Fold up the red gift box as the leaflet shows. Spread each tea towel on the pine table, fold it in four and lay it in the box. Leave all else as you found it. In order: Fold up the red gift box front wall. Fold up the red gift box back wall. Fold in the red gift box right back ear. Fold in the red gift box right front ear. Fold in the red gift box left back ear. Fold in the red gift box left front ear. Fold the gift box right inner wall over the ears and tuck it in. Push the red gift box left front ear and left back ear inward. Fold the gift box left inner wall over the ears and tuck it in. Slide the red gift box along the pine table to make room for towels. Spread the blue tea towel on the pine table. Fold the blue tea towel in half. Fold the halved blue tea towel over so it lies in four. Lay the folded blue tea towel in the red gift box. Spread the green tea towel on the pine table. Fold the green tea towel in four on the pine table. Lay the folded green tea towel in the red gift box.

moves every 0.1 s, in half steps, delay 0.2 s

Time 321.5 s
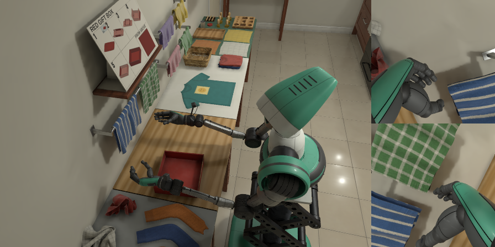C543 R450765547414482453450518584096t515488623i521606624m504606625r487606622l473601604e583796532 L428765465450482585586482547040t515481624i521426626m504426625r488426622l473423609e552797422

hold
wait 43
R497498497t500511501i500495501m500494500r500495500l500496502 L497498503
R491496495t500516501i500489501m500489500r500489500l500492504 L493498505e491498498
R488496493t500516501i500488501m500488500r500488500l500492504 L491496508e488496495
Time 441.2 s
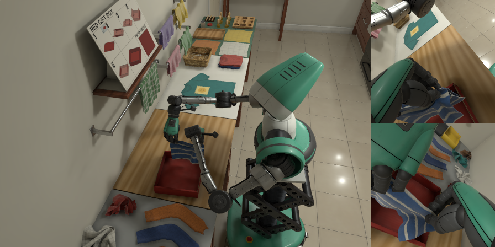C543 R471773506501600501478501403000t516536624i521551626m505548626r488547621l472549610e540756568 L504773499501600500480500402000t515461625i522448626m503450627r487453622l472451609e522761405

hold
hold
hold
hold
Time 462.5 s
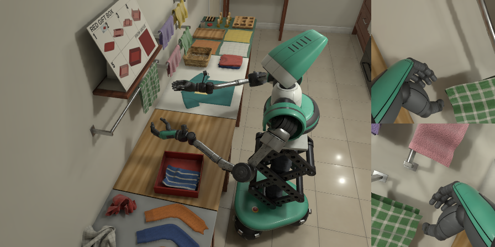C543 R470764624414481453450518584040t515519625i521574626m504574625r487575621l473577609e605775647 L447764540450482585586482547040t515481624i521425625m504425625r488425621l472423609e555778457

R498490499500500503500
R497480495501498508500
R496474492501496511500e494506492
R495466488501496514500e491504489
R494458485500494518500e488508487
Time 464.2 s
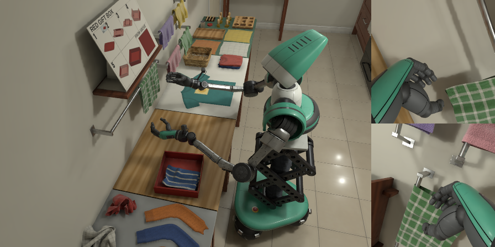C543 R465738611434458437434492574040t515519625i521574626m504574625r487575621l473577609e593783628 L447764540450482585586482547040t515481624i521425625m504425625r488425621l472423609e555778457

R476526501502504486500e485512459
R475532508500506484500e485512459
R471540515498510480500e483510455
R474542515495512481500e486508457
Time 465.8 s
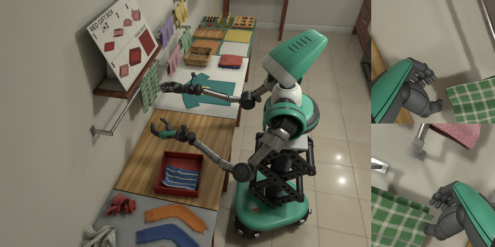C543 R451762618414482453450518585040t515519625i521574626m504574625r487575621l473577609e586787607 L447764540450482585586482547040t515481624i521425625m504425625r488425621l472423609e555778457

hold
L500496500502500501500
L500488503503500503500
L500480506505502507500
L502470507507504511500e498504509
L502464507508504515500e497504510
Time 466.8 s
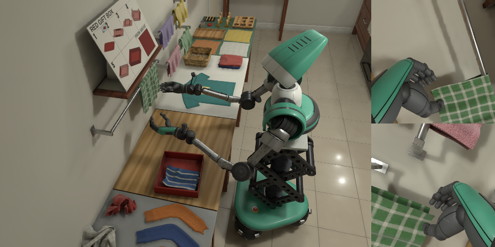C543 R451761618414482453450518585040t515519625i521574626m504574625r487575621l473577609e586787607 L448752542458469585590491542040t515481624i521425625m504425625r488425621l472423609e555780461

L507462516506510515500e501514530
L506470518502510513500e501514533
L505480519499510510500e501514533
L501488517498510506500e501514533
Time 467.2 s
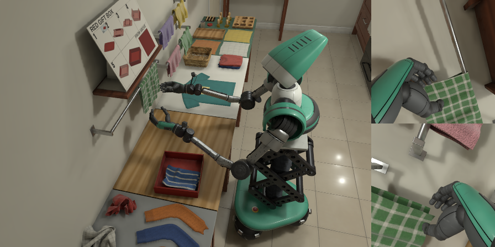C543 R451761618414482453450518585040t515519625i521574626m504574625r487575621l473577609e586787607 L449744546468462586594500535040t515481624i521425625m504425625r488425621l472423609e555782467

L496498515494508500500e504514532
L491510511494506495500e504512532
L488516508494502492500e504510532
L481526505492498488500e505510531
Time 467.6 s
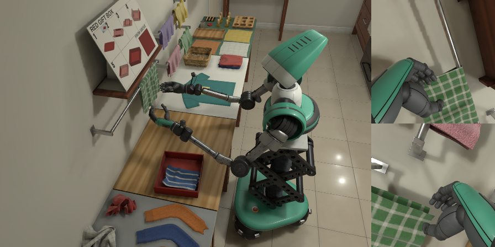C543 R451761618414482453450518585040t515519625i521574626m504574625r487575621l473577609e586787607 L449744549474464589596502529040t515481624i521425625m504425625r488425621l472423609e555785474

L477530499490496487500e504510529
L477532496492494485500e505510528
L478532492493492484500e505510528
L478532489494490485500e507506526
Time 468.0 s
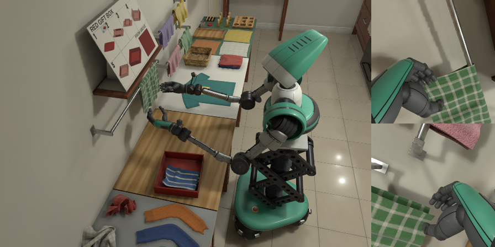C543 R451762618414482453450518585040t515519625i521574626m504574625r487575621l473577609e586787607 L444750549469472591595495531040t515481624i521425625m504425625r488425621l472423609e556787479

L481530489496490486500e505506522
L485524490498492487500e503504518
L488520493498492490500e503504515
L491510492498494493500e502502510
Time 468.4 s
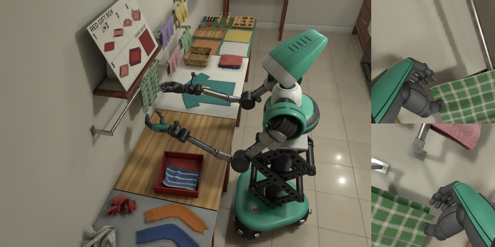C543 R451762618414482453450518585040t515519625i521574626m504574625r487575621l473577609e586787607 L440757547460478589592486537040t515481624i521425625m504425625r488425621l472423609e557788484

L495506496
hold
hold
hold
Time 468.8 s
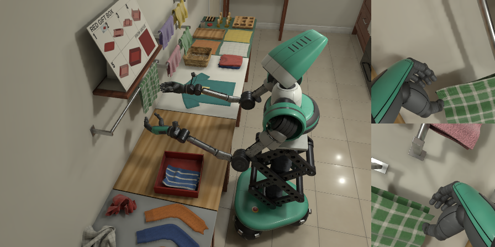C543 R451761618414482453450518585040t515519625i521574626m504574625r487575621l473577609e586787607 L438758546457480588590483540040t515481624i521425625m504425625r488425621l472423609e557788485

hold
R497500500
R494500498
R491500495
R491500492
R492500491
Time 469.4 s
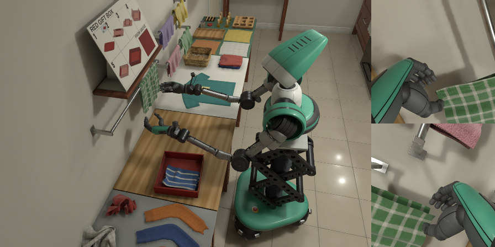C543 R450762617414482453450518585040t515519625i521574626m504574625r487575621l473577609e585786606 L438758546457480588590483540040t515481624i521425625m504425625r488425621l472423609e557788485

R495500488499498502500
R495500488
R496500486500500500500
R496500486
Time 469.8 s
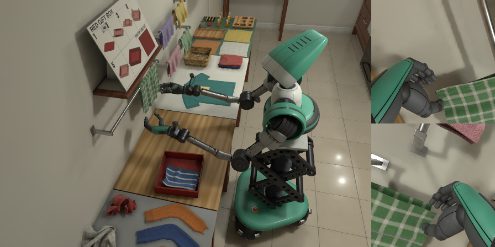C543 R449762615414481452449518584040t515519625i521574626m504574625r487575621l473577609e584786605 L438758546457480588590483540040t515481624i521425625m504425625r488425621l472423609e557788485

R497500485e498498493
R496500486e497498497
R496498486e497498495
R496500486e498500493
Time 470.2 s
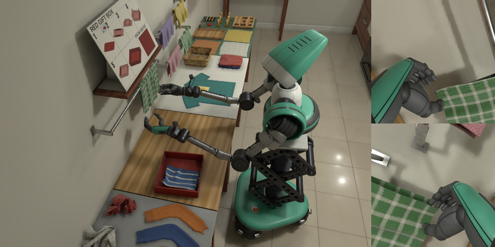C543 R448762612414482452449518584040t515519625i521574626m504574625r487575621l473577609e583785603 L438758546457480588590483540040t515481624i521425625m504425625r488425621l472423609e557788485

R496498486e497498495
R496500489e498498499
R499498492e498498499
hold
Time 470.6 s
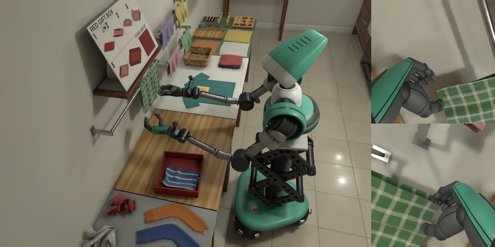C543 R447762609414482452449518584040t515519625i521574626m504574625r487575621l473577609e583785602 L438758546457480588590483540040t515481624i521425625m504425625r488425621l472423609e557788485

R501500498
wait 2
Rt500504500i500497500m500498500r500498500l500497500
Rt500506500i500494500m500495500r500495500l500495500
Rt500506500l500495500
Rt500505500i500494500m500495500r500495500l500495500
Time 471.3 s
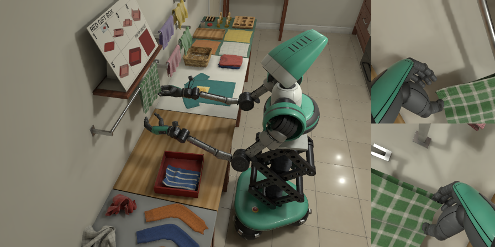C543 R447762608414482452449518584037t515521625i521573626m504573625r487574621l473575609e583785602 L438758546457480588590483540040t515481624i521425625m504425625r488425621l472423609e557788485

Rt500505500i500494500m500495500r500495500l500495500
Rt500504500i500494500m500495500l500495500
Rt500505500i500494500m500495500r500495500l500495500
Rt500504500i500494500m500495500r500495500l500495500
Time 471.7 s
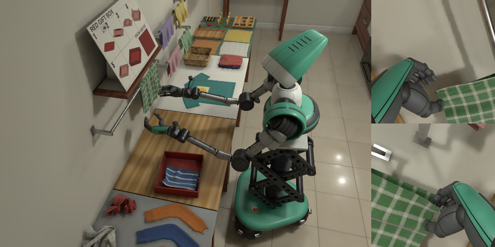C543 R447762608414482452449518584023t515528625i521565626m504567625r487567621l472569609e583785602 L438758546457480588590483540040t515481624i521425625m504425625r488425621l472423609e557788485

Rt500504500i500494500m500495500l500495500
Rt500505500i500494500m500495500r500495500l500495500
Rt500505500i500494500m500495500r500495500l500495500
Rt499505500i500494500m500495500r500495500l500495500
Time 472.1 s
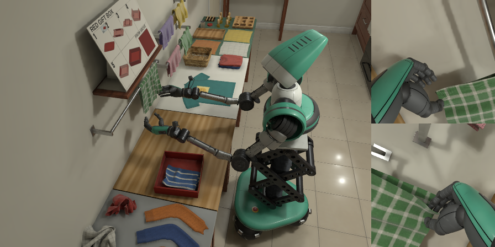C543 R447762609414482452449518584012t516533625i521558626m504561625r487562621l472562609e583785602 L438758546457480588590483540040t515481624i521425625m504425625r488425621l472423609e557788485

Rt499505500i500493499m500495500r500495500l500495500
Rt500505500i500493499m500495500r500495500l500495500
Rt500506500m500495500r500495500l500495500
Rt500507499m500495500r500495500l500495500
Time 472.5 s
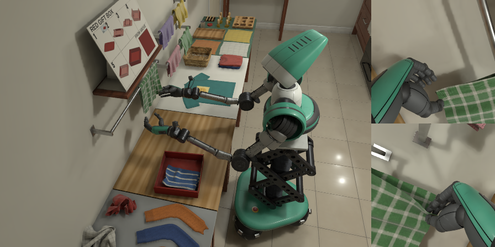C543 R447762609414482452449518584000t515538625i521551626m504555625r487556622l472556609e583785602 L438758546457480588590483540040t515481624i521425625m504425625r488425621l472423609e557788485

Rt500506499i500498499m500495500r500495500l501495500
Rt501512496i499494498m500498499r500495500
Rt503529488i498485494m500494496
Rt506543476i497477488m501490493l500499500
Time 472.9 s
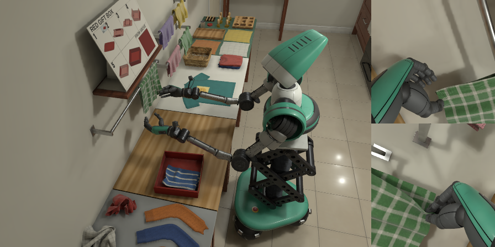C543 R447762609414482452449518584000t514538626i521550625m504550626r487550622l472550609e583785602 L438758546457480588590483540040t515481624i521425625m504425625r488425621l472423609e557788485

Rt507547472i497474486m501488493
Rt507545472
Rt507543473
hold
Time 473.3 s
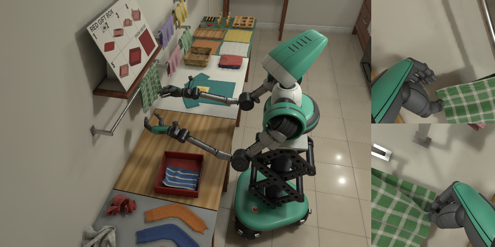C543 R447762608414482452449518584000t515543624i522550626m506550625r487547622l472549609e583785602 L438758546457480588590483540040t515481624i521425625m504425625r488425621l472423609e557788485

hold
hold
hold
hold
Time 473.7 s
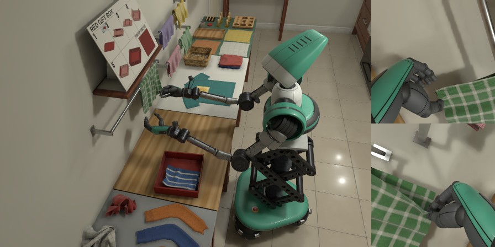C543 R447762608414482452449518584000t515543624i522551626m506547623r487547622l472549609e583785602 L438758546457480588590483540040t515481624i521425625m504425625r488425621l472423609e557788485

hold
hold
hold
hold
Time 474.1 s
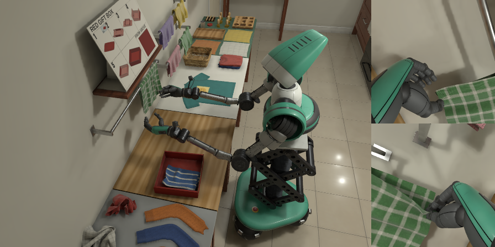C543 R447762608414482452449518584000t515543624i522551626m506547623r487547622l472549609e583785602 L438758546457480588590483540040t515481624i521425625m504425625r488425621l472423609e557788485

hold
hold
hold
R508498499
R515498497e515512507
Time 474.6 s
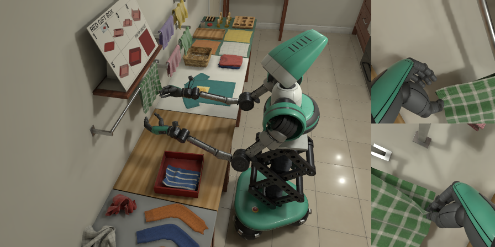C543 R447762609414482452449518584000t515543624i522551626m506547623r487547622l472549609e583785602 L438758546457480588590483540040t515481624i521425625m504425625r488425621l472423609e557788485

R524496497e521516512
R529496496e525518511
R534492497e528520508
R535492496e528520508
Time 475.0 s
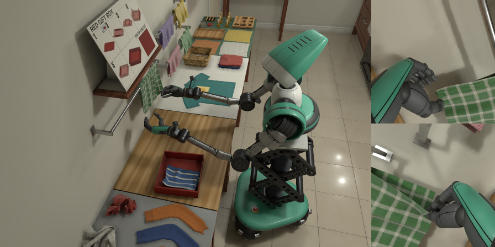C543 R451761608414482452450518584000t515543624i522551626m506547623r487547622l472549609e586788604 L438758546457480588590483540040t515481624i521425625m504425625r488425621l472423609e557788485

R535488496
R532488496
R534486497500500497500
R534484497498500496500e523510519
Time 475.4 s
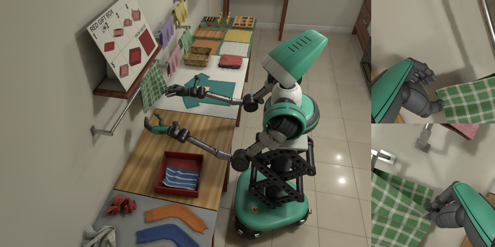C543 R458760608414482452450518584000t515543624i522551626m506547623r487547622l472549609e592792605 L438758546457480588590483540040t515481624i521425625m504425625r488425621l472423609e557788485

R532480496498500496500e520504532
R529480496500500494500e517500538
R528476498498498493500e515498541
R528476498e513496540
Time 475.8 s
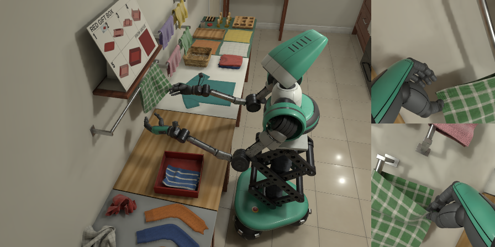C543 R465756607413484453450521584000t515543624i522551626m506547623r487547622l472549609e597793610 L438758546457480588590483540040t515481624i521425625m504425625r488425621l472423609e557788485

R524478497498500496500e512494536
R521480497e508494528
R517482496500500497500
R513488498
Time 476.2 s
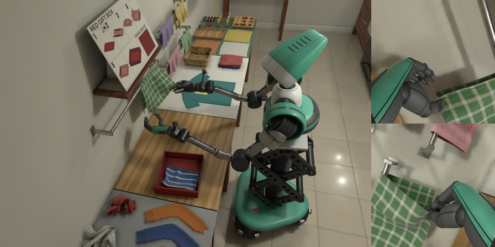C543 R470752607413487453451524584000t515543624i522551626m506547623r487547622l472549609e599793617 L438758546457480588590483540040t515481624i521425625m504425625r488425621l472423609e557788485

hold
hold
R500498500
hold
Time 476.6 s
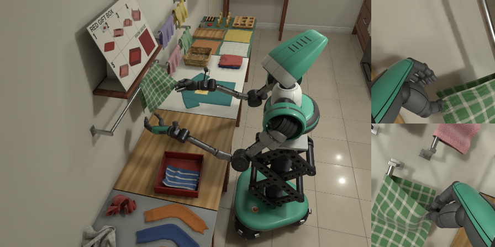C543 R472750606413488453451524584000t515543624i522551626m506547623r487547622l472549609e599792618 L438758546457480588590483540040t515481624i521425625m504425625r488425621l472423609e557788485

hold
hold
L499498504500502500500t500502500i500498500m500498500r500498500l500498500
L495498509502504501500t500504500i500496500m500496500r500495500l500496500
L493498515500506503500r500496500l500496500
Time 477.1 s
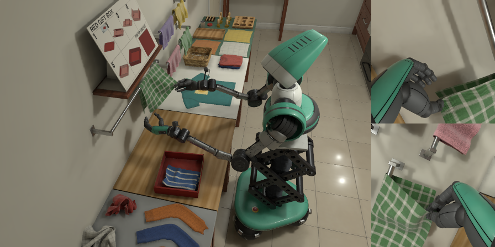C543 R472750606413488453451524584000t515543624i522551626m506547623r487547622l472549609e599792618 L438758546458480588590483540040t515481624i521425625m504425625r488425621l472423609e557788485

L490498518500506503500
L492496522500508503500
L493498520502508501500
L496498520502508501500
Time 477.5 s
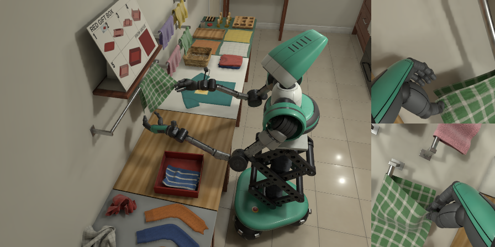C543 R472750606413488453451524584000t515543624i522551626m506547623r487547622l472549609e599792618 L437758550462479590592484536048t515485624i521422625m504422625r488421621l472419609e552784482

L499500520500506503500
L503500521499506502500
L505500522
L505498522500502500500
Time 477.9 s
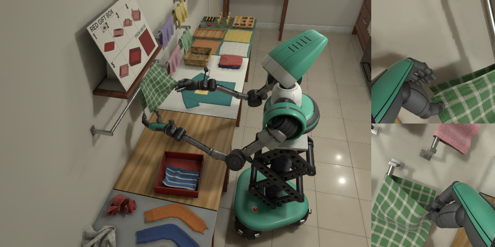C543 R472750606413488453451524584000t515543624i522551626m506547623r487547622l472549609e599792618 L436758554467478592594486531048t515485624i521422625m504422625r488421621l472419609e549780480

L506500524500502500500
L506498524
L508498525500502500500
L508500522500502500500
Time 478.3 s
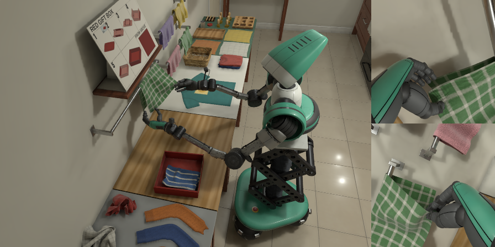C543 R472750606413488453451524584000t515543624i522551626m506547623r487547622l472549609e599792618 L437758559469478592595486529048t515485624i521422625m504422625r488421621l472419609e549780483

L506500521
L504500517500502500500
L504500511
hold
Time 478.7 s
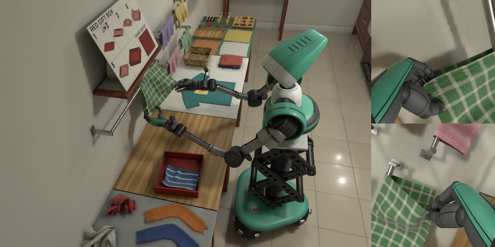C543 R472750606413488453451524584000t515543624i522551626m506547623r487547622l472549609e599792618 L438758564470478593595486528048t515485624i521422625m504422625r488421621l472419609e549781486

L502500501
hold
hold
Lt500497500i500502500m500502500r500502500l500503500
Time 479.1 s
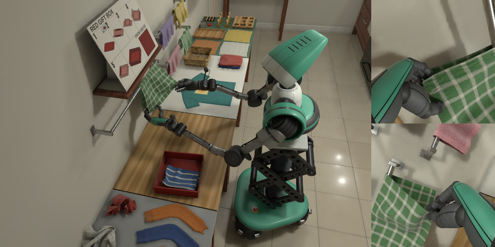C543 R472750606413488453451524584000t515543624i522551626m506547623r487547622l472549609e599792618 L439758565470478593595486527048t515485624i521422625m504422625r488421621l472419609e549781486

Lt500494500i500505500m500505500r500505500l500506500
hold
Lt500496500i500505500m500505500r500505500l500506500
Lt500497500i500505500m500505500r500505500l500505500
Lt500497500m500505500l500505500
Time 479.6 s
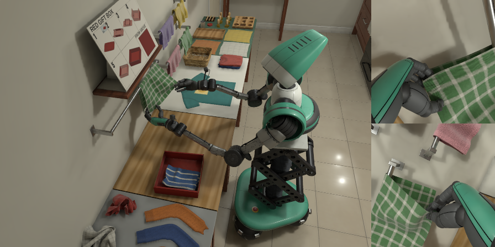C543 R472750606413488453451524584000t515543624i522551626m506547623r487547622l472549609e599792618 L439758565470478593595486527038t515479624i521427625m504427625r488426621l472425609e549781486

Lt500497500i500505500m500505500r500504500l500505500
Lt500496500i500505500m500505500r500504500l500505500
Lt500496500m500505500r500504500l500505500
Lt500496500i500505500m500505500r500504500l500505500
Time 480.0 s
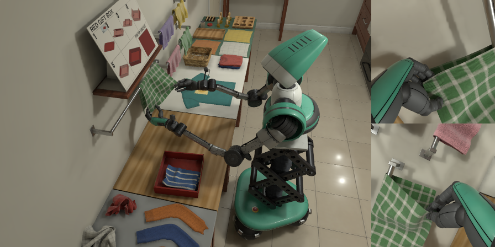C543 R472750606413488453451524584000t515543624i522551626m506547623r487547622l472549609e599792618 L439758565470478593595486527028t515476624i521433625m504433625r488431621l473432609e549781486

Lt500496500i500505500m500505500r500504500l500505500
Lt500496500i500505500m500505500r500504500l500505500
Lt500496500i500505500m500505500r500504500l500505500
Lt500496500i500505500m500505500r500504500l500505500
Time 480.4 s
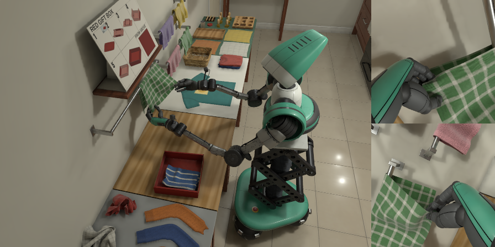C543 R472750606413488453451524584000t515543624i522551626m506547623r487547622l472549609e599792618 L439758565470478593595486527017t515471624i521438625m504439625r488436621l473438609e549781486

Lt500496500i500505500m500505500r500504500l500505500
Lt500496500i500505500m500505500r500505500l500505500
Lt500496500i500505500m500505500r500505500l500505500
Lt500495500i500506500m500505500r500505500l500505500
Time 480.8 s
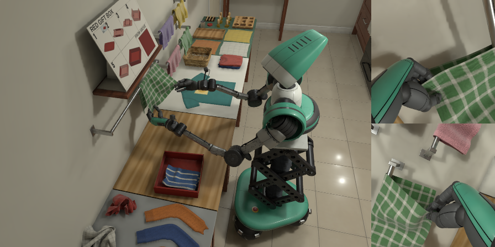C543 R472750606413488453451524584000t515543624i522551626m506547623r487547622l472549609e599792618 L439758565470478593595486527007t515466624i521444626m504445625r488441621l472444609e549781486

Lt500495500i500506500m500505500r500505500l500505500
Lt500495500i500506499m500505500r500505500l500504500
Lt500494500r500505500
Lt500493500r500505500
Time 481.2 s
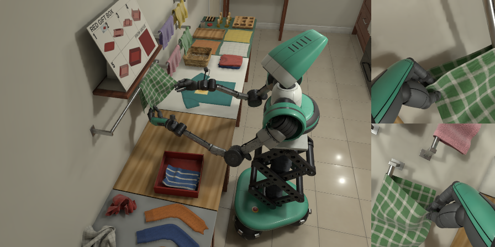C543 R472750606413488453451524584000t515543624i522551626m506547623r487547622l472549609e599792618 L439758565470478593595486527000t515463625i521449626m504451626r488448622l472450609e549781486

Li500502499r500504500
Lt502481493i499511496m501507497
Lt504465483i497520491m501511494
Lt507455471i496527486m501515491
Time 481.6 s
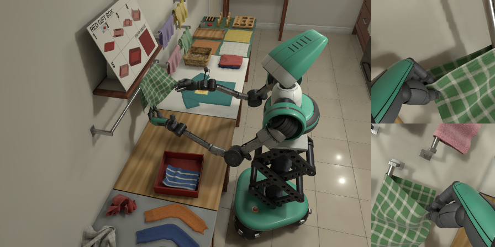C543 R472750606413488453451524584000t515543624i522551626m506547623r487547622l472549609e599792618 L439758565470478593595486527000t515461626i522448626m504451627r487453622l472451609e549781486

Lt507455472
Lt507457473i495526486
hold
Lt507461475
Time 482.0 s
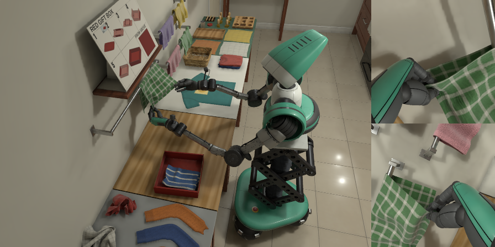C543 R472750606413488453451524584000t515543624i522551626m506547623r487547622l472549609e599792618 L439758565470478593595486527000t514455623i522449626m504453626r487453622l472451609e549781486

hold
hold
hold
hold
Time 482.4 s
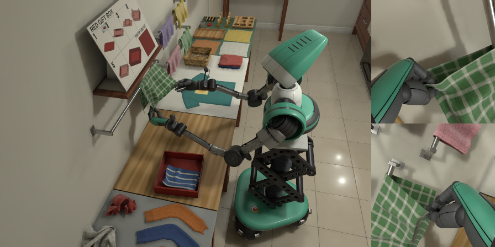C543 R472750606413488453451524584000t515543624i522551626m506547623r487547622l472549609e599792618 L439758565470478593595486527000t514454623i523449626m504452626r487453622l472451609e549781486

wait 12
R504488498 L511492496
R508476496 L525486492500498500500
R512464495 L537478487500496500500
R516458493 L544472482500496500500
R523454491e495492512 L549466479500494500500
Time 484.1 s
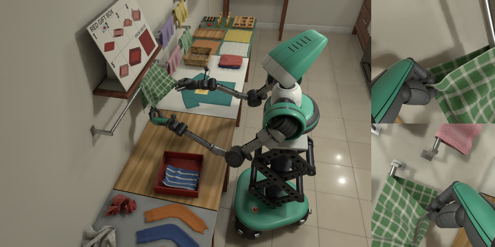C543 R473747606413488453451524584000t515543624i522551626m506547623r487547622l472549609e598792618 L442756564469478593595486528000t514454623i523449626m504452626r487453622l472451609e554786488

R530454489 L552462479498494499500e540530505
R533454489 L552458481498492496500e533522499
R533454489 L551456483498488493500e527518502
R532454490 L551452486498486490500e520512504
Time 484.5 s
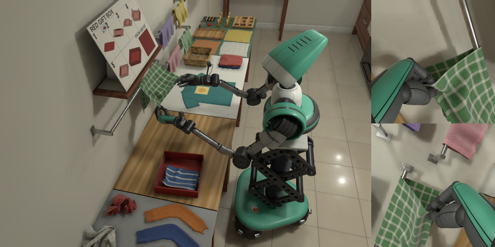C543 R478737604413488453451524584000t515543624i522551626m506547623r487547622l472549609e597791620 L452749559465480592593485532000t514454623i523449626m504452626r487453622l472451609e563792490

R531454492 L550450487496486489500e508506496
R529450493 L547448487496486489500e496498489
R526450493 L546448489498486490500e484492481
R525450492 L543444489498490493500e473482470
